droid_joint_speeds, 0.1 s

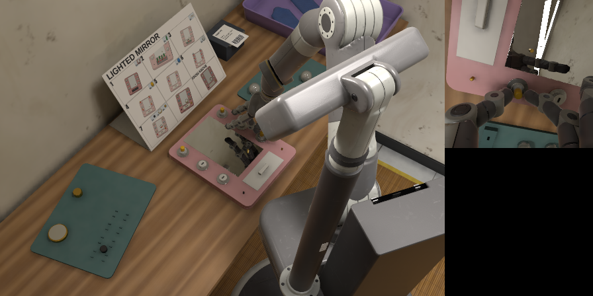R joints 11 26 13 128 -14 27 -47, 491 22 60, 6 5 -100, 67 73 8, 17, tips 0 -21 175, 30 105 172, 0 19 177, -30 109 169. Torso joints 734. Base. Camera -357 430 1270, 55 -18 -81, -31 -95 0

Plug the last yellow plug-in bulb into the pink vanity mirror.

[0.08, -0.23, 0.09, 0.02, 0.01, 0.25, -0.12, 0.87, 0.000, 0.000, 0.000, 0.000, 0.000, 0.000, 0.000, 0.000, 0.000, 0.000, 0.017, -0.017, 0.001, 0.000, 0.000, 0.00]
